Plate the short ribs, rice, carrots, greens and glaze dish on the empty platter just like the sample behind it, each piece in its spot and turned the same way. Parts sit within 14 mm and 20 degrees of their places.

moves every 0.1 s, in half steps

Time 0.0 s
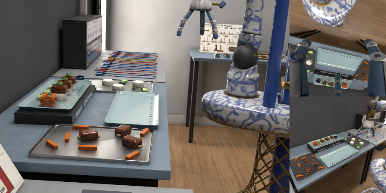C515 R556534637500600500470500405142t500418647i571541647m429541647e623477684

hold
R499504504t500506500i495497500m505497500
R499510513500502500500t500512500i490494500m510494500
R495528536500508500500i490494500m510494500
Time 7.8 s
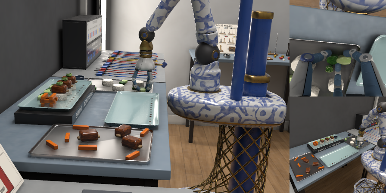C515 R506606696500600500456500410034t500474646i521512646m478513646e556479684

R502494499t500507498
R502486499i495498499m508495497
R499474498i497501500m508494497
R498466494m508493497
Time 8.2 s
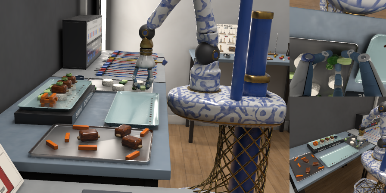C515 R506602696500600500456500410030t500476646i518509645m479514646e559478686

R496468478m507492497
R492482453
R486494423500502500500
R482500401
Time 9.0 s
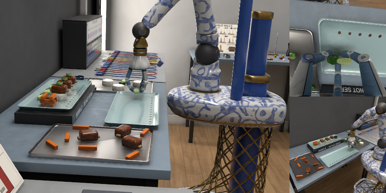C515 R498599659500600502454501411030t500476646i517509645m479513646e558480675

R477498382498502501500
R477498382498502501500i498502499m507492496
R477500382498502501500
R478500384498502501500
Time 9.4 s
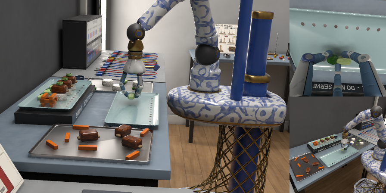C515 R494599635500600501453501412030t500476646i517510645m478512646e554485662

R477500382
R477500382498502501500i499503500e485540434
R478500392e486542438
R481498404e486540448
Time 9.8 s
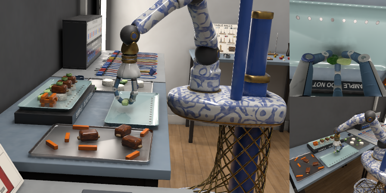C515 R489599611500600501452501412030t500476646i517510645m478512646e550494648

R486500429
R492502461
R495504483498502501500
Ri500502501
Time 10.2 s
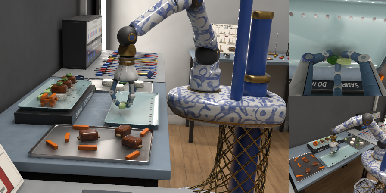C515 R487600603500600501451501413030t500476646i517510645m478512646e548498643

R498500501498500501500
hold
hold
R501506502500498500500
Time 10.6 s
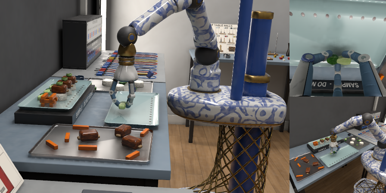C515 R487600603500600500451500413031t500476646i518511646m478512646e548498643

R499514504500496500500
R499520504
R501520502
R500516500
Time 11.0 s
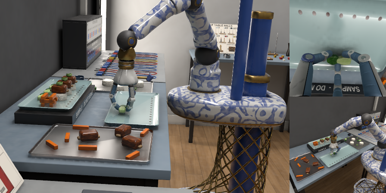C515 R487604604500600500453500412031t500476646i518511646m478512646e547499642

R500510500
R500506500
hold
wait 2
Rt500502499i499501500m504496498
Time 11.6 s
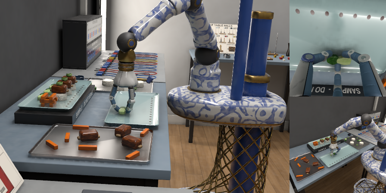C515 R487605604500600500453500412031t500476646i518511646m478512646e547500642

Rt500501500i499500500m501500500
Rt500499500i501501500m499500500
Rt500498500i502501500m499501500
Rt500497500i503502500m498500500
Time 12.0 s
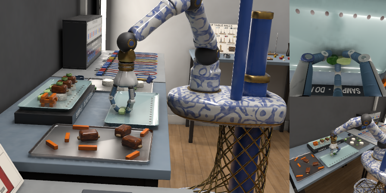C515 R487605604500600500453500412034t500474646i519511646m476514647e547500642

hold
hold
Ri504502500
Ri504502501
Rt500499501m500501500
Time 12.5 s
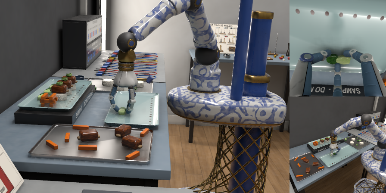C515 R487605604500600500453500412039t500472646i522513646m475514647e547500642

R500494500i502501501
R500484500
R499464502i501500500
R498440507500502500500
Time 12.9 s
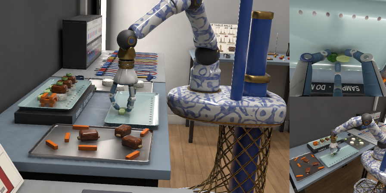C515 R487601604500600500453500412041t500471647i524514647m475515647e547499643

R492432523500510500500
R479442547500520500500
R464464576500534500500
R454484599502544499500e491486527
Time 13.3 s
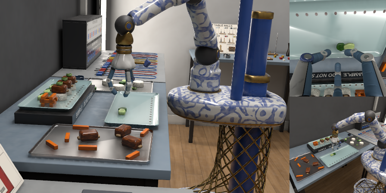C515 R483590613499600500441500420041t500471647i525514646m475515647e549493650

R449496611500550500500e485492523
R444500618500552500500
R444500618500552500500
R444500618502552499500
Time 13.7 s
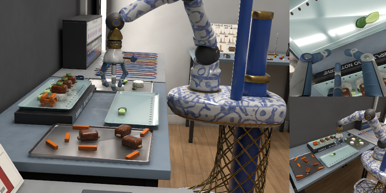C515 R472589637499600500415499447041t500471647i525514646m475515647e544492655

R446500616502552499500
R446500616500552500500
R444500618500552500500e457516516
R446498616500550500500
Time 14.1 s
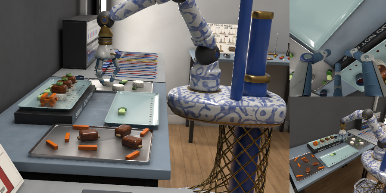C515 R461589662500600500402500482041t500471647i525514646m475515647e536494660

R446498616502552499500
R444498618502552501500
R447502611501548502500
R454504599501544502500
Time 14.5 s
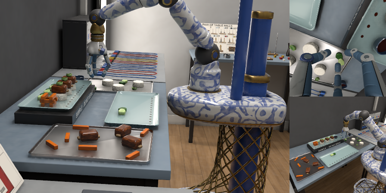C515 R450589687500600500402500519041t500471647i525514646m475515647e524500666

R466508575500534500500
R479514545500520500500
R491514519501508502500
hold
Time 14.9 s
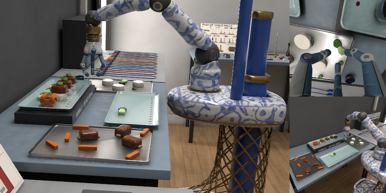C515 R445592698500600500407500536041t500471647i525514646m475515647e518504671

hold
hold
R501514502500498500500t500497500i502501500m498501500e496510493
R501530502500494500500t500493500i506504500m494503500
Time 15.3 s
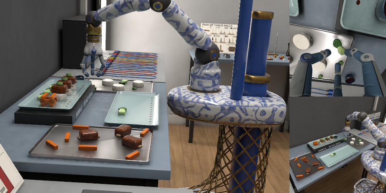C515 R445593698500600500406500535042t500471647i525514646m475515647e518505670

R499542502
R499542502502496499500
R500540500i502501500
R502538499500500500500
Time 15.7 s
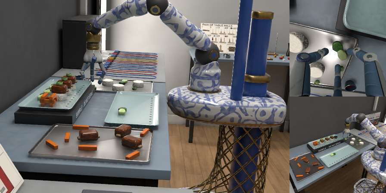C515 R445602699500600501405500532055t500465647i530518647m470518647e515508669

R501528502
R500518500
R499510498
hold
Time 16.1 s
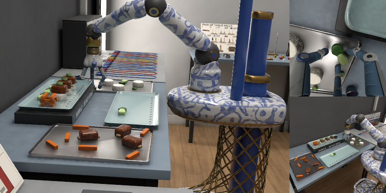C515 R445606699500600500405500533055t500464647i531518647m469518647e514510669

hold
R501498502
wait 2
Rt500506500i495497500m505497500
Rt500512500i490494500m510494500
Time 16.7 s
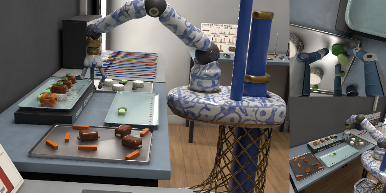C515 R445606699500600500405500533053t500465647i530518647m470517647e514510669

Ri490494500m510494500
Rt500504499i495497499m505497499
Rt500501500i500499500m502499500
Rt500503499i497498499m503499499
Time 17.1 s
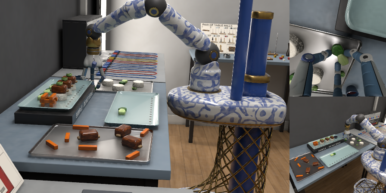C515 R445606699500600500405500533036t500474647i523514647m478512647e514510669

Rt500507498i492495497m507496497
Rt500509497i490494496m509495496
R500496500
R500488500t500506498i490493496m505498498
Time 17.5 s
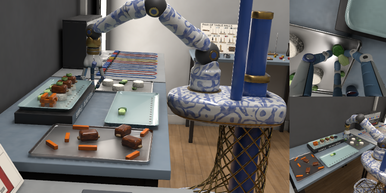C515 R445606699500600500405500533030t500477646i522514647m483509645e514509669

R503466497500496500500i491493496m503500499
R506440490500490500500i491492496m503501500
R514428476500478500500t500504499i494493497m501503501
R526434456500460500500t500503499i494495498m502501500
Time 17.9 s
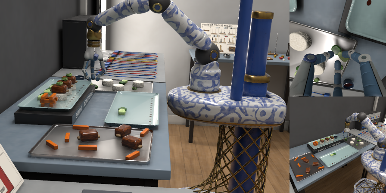C515 R446595696500600500403500525021t500481645i516509644m485509644e518504670

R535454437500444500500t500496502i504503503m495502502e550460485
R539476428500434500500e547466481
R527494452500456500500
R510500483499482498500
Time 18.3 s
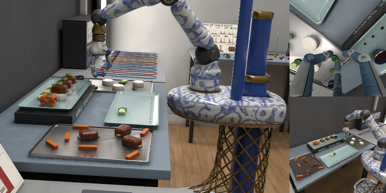C515 R453589684499600500401499486028t500478647i519511647m481511646e528497667

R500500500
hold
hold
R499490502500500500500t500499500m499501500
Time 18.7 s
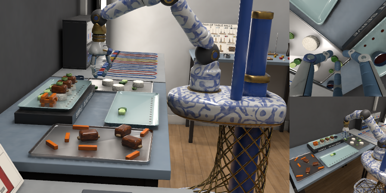C515 R453589684500600500401500485029t500477647i520511647m480511646e527497667

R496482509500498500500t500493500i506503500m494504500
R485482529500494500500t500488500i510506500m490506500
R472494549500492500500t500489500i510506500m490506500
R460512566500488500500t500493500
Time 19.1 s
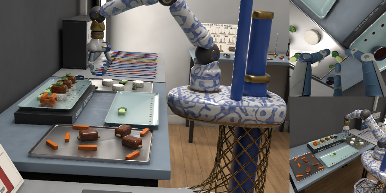C515 R450586689500600500402500482048t500467647i527516647m473516646e525498670

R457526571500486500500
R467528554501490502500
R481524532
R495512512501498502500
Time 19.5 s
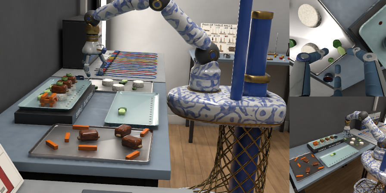C515 R443592700500600500403500475055t500465647i531518647m469518646e517503675

hold
hold
hold
hold
R500514500500496500500
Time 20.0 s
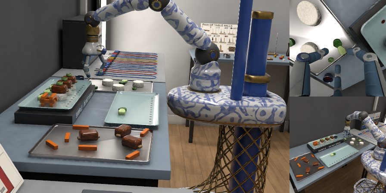C515 R443592701500600500403500474055t500465647i531518647m469518646e517504675

R500528500500494500500
R500538500
R500542500500496500500
R500540500
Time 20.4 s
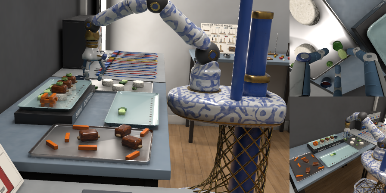C515 R443600701500600500404500471055t500465647i531518647m469518646e515506676

R500536500
R501528502e490512494
R501520502e492510494
R500510500
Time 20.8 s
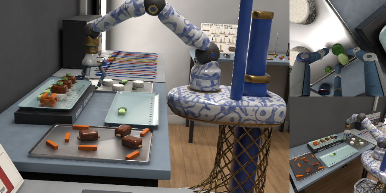C515 R443606701500600500404500470055t500465647i531518647m469518646e513508675

hold
hold
hold
Rt500503500i497498500m502499501
Rt500509500i492495500m507496500
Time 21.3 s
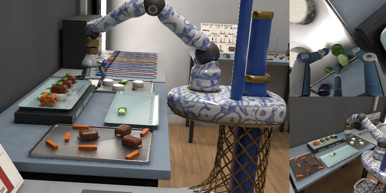C515 R443606701500600500404500470053t500466647i530517647m470518647e513508675

Rt500512500i490494500m510494500
Rt500502499i497498499m503498499
Rt500505498i492496497m507496498
Rt500506497i491495496m508495497
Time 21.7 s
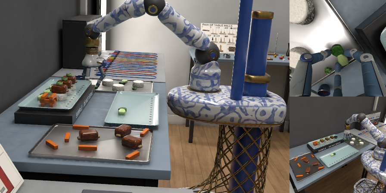C515 R443606701500600500404500470036t500473646i522513646m477513646e513508675

R500498500
R500490500m505497498
R500478500t500505499i493494497m503500499
R503454495498498501500
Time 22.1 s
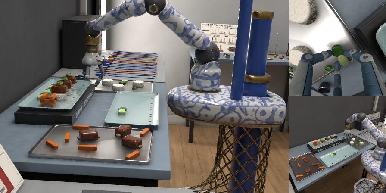C515 R443603701500600500405500470032t500475646i521514646m480510645e513508675

R509432487498492501500i493493497
R522428465500476500500
R534442439502460499500
R546466415500444500500
